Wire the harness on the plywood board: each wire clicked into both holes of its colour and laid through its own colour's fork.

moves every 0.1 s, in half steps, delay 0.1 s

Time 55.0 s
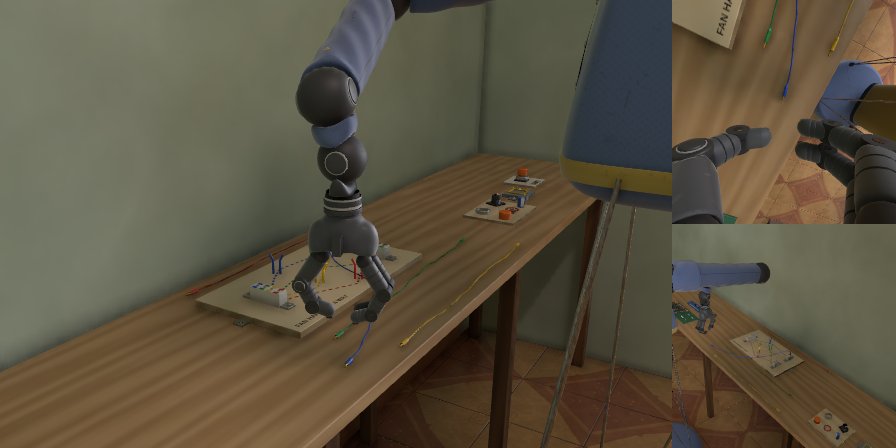C518 R505627510500600500598500478029t500474659i515525660m485525660e526497604

R515586553500502503500e537548539
R513574539e531542529
R509560522
R504548507
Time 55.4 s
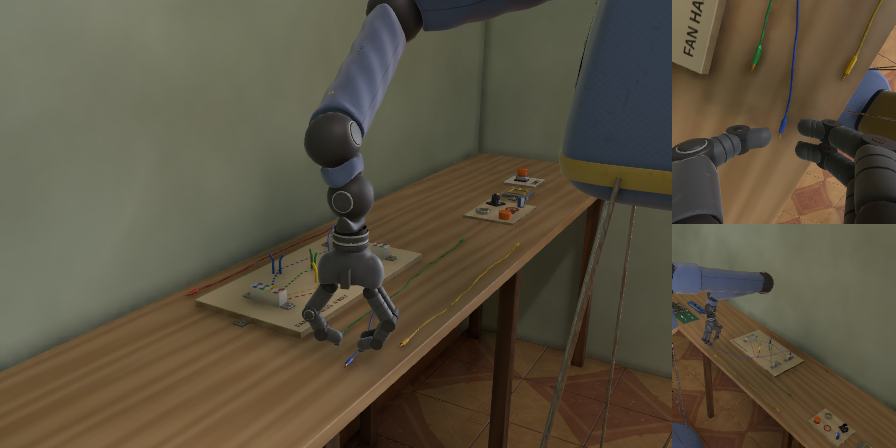C518 R508644520500600500597500477029t500474659i515525660m485525660e533507611

R501542501
R500532497
R500514497500500500500
hold
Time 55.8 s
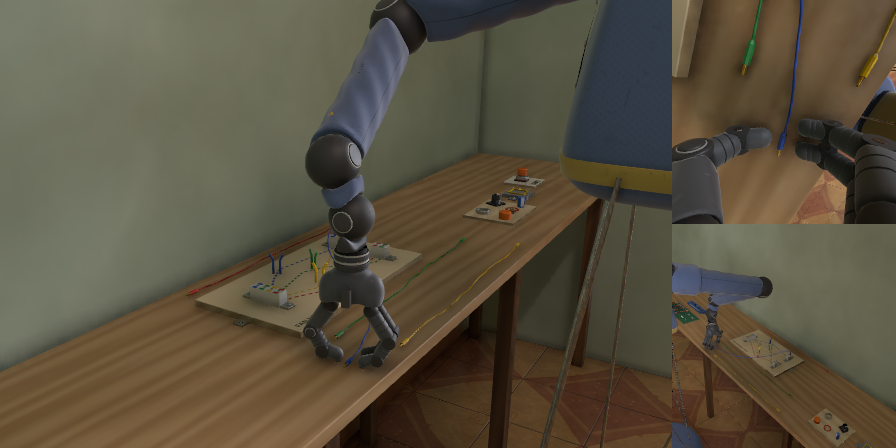C518 R508652521500600500597500477028t500474658i515524659m485525659e535513611

Rm500500501
hold
Rt500505501i500496501m500496501
hold
Ri500496501m500496501
Rt500503501i500496501m500496501
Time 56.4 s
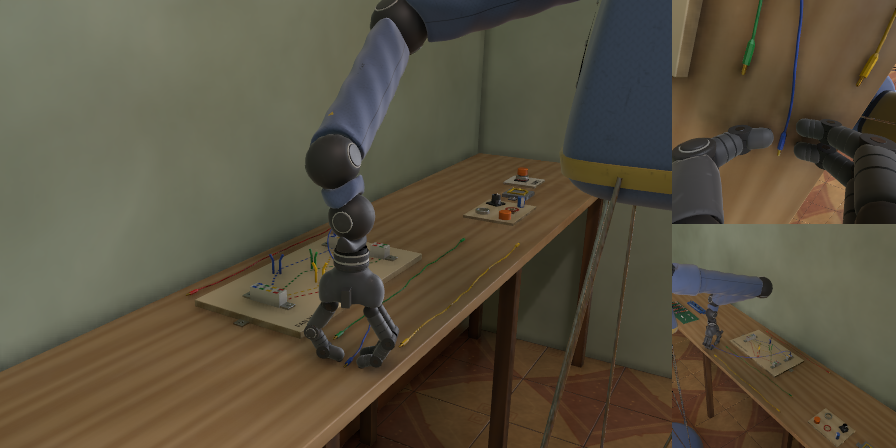C518 R508652521500600500597500477022t500477658i515522659m485522659e535513611

Ri500496501m500496501
Rt500502501i500496501m500496501
Rt500503500i500496500m500495500
Rt500503500i500496500m500495500
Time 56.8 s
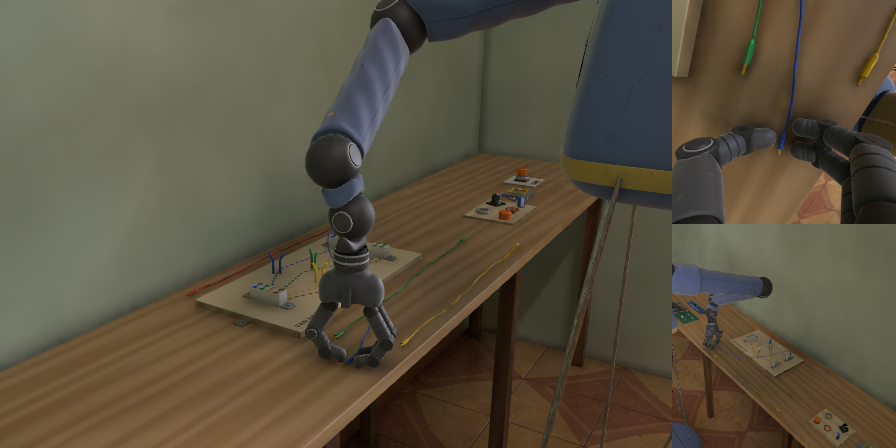C518 R508652521500600500597500477016t500480658i515518660m485518660e535513611

Rt500503500i500496500m500495500
Rt500503501i500496501m500496501
Rt500503501i500496501m500496501
Rt500503501i500496501m500496501
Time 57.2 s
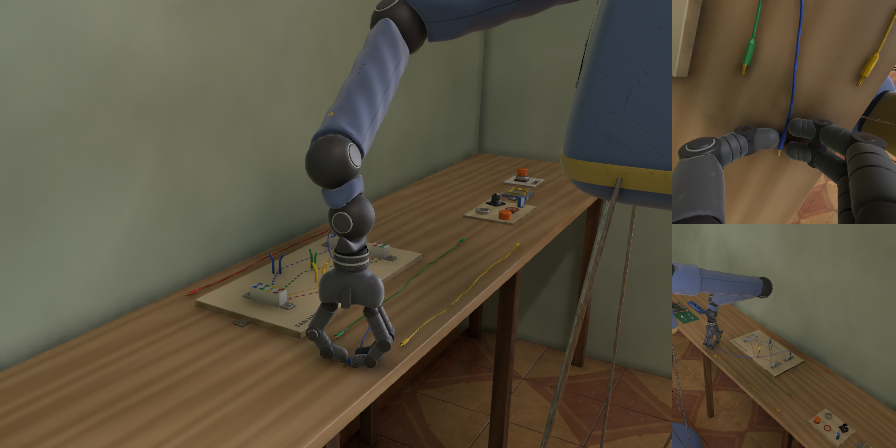C518 R508652521500600500597500477007t500483658i515513659m485512659e535513611

Rt500504501i500496501m500496501
Ri500496501m500496501
Rt500499501i500496501m500499501
Ri500495500m500501500
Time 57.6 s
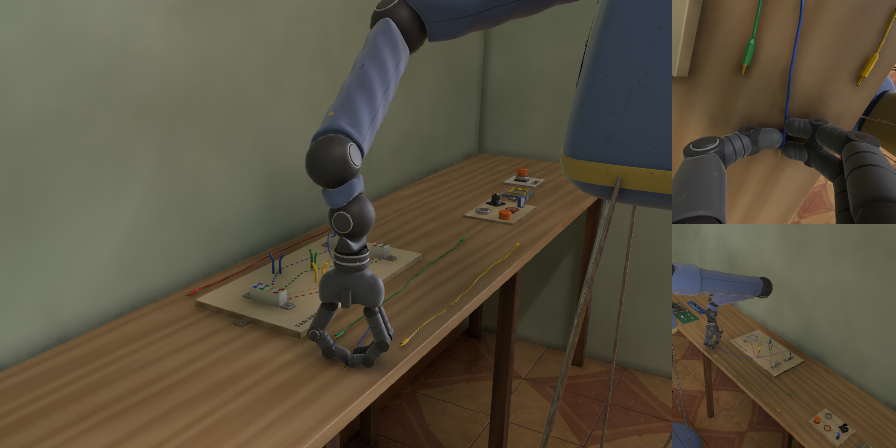C518 R508652521500600500597500477000t500487658i515510660m485509660e535513611

Ri500495500
Ri500495500
Rt500500501i500501500
Rt500502500i500499500m500499500
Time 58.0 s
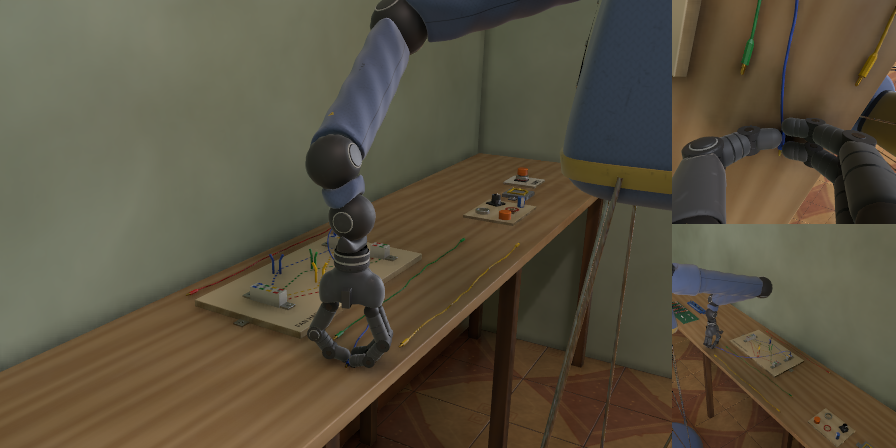C518 R508652521500600500597500477000t500486658i515506660m485509659e535513611

Rt500503499i500499499m500498499
hold
R500500500
R500492500
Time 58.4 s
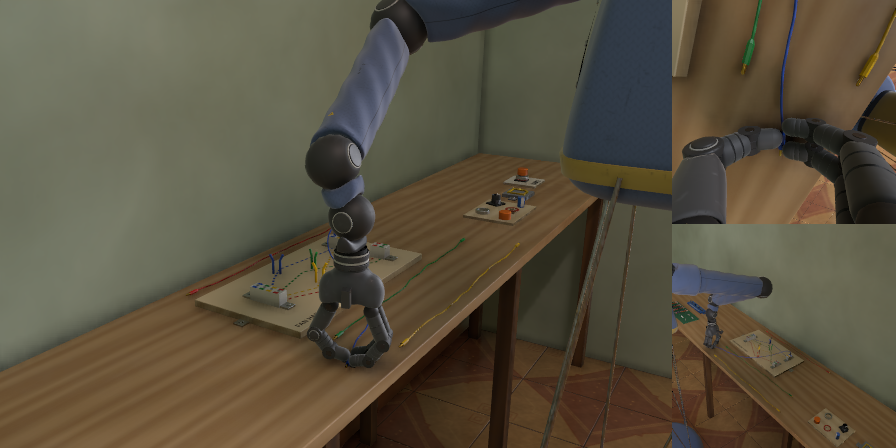C518 R508652521500600500597500477000t500486657i515507659m485509659e535513611

R500482500
R500470497
R502460496m500497499
R502452496t500503499i500497499
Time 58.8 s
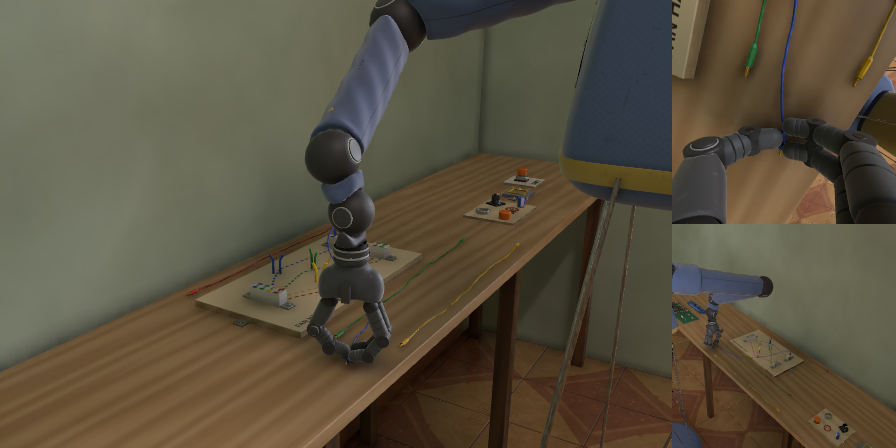C518 R508649521500600500597500477000t500487658i515507660m485509659e535511612

R501458499m500496499
R501476499t500504498i500496498
hold
Rm500496498
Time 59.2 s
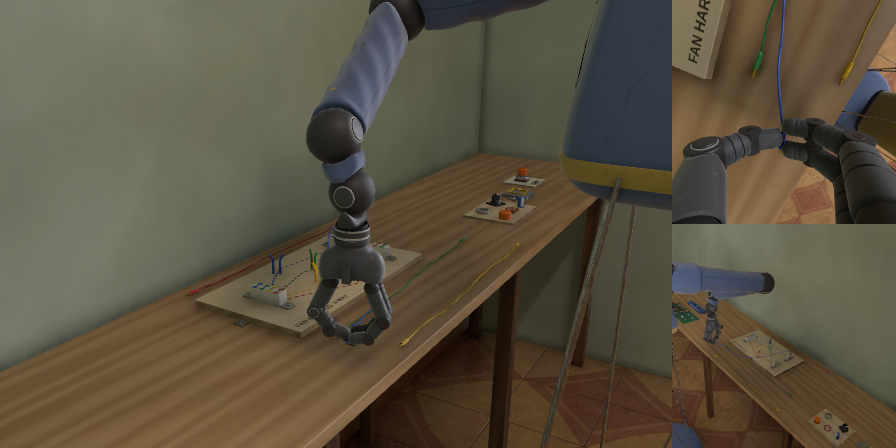C518 R508641521500600500597500477000t500487658i515507660m485509660e535506613

hold
Rt500505498
R503480500t500506496i500495497m500494497
R508448503501502501500t500507496e500460516
R512412508501504504500
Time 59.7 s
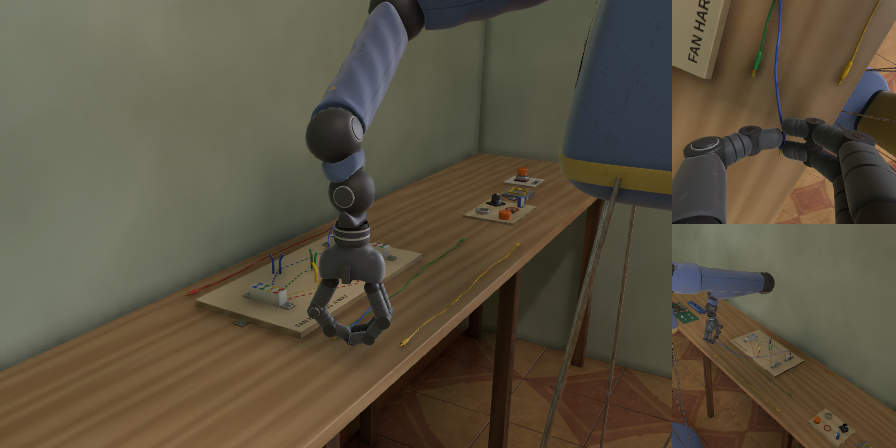C518 R508640521500600500597500477000t500487658i515506660m485509660e535506614

R516388512502504506500i500495497
R522376515505506506500
R526372517505506506500e508406525
R529372520505506509500e514400528
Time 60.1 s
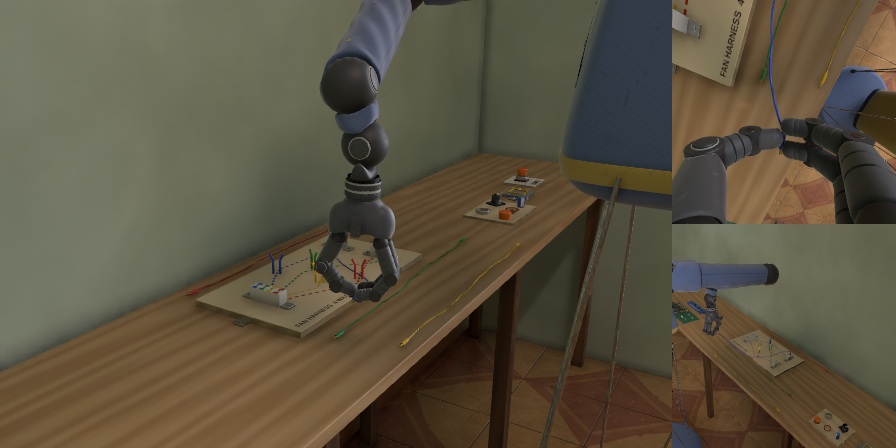C518 R511619524495600501596505474000t500487658i515505659m485509660e535490619

R531376523505508509500
R537378526505508509500
R541378531505508509500e531398526
R538380533505508512500e538392528
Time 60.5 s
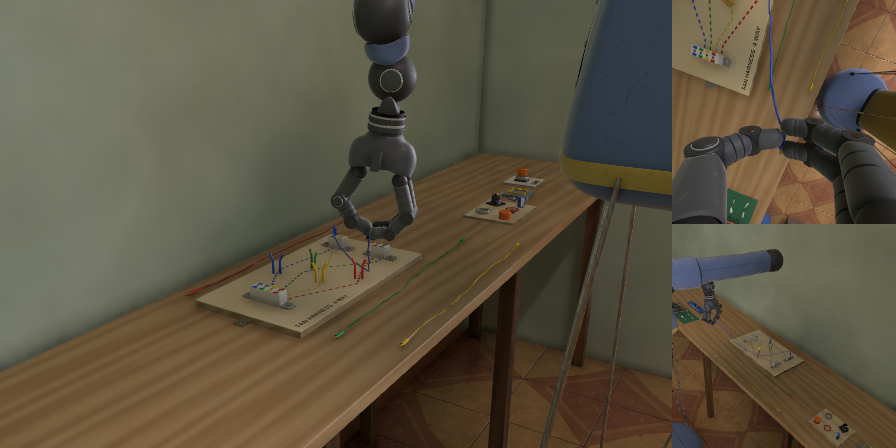C518 R518593529488599505594513469000t500487658i515505659m485509660e539470624

R529380536505510512500e545394527
R495394534505510512500e546410528
R444426531505510512500e533442516
R401462524505510512500e513442494
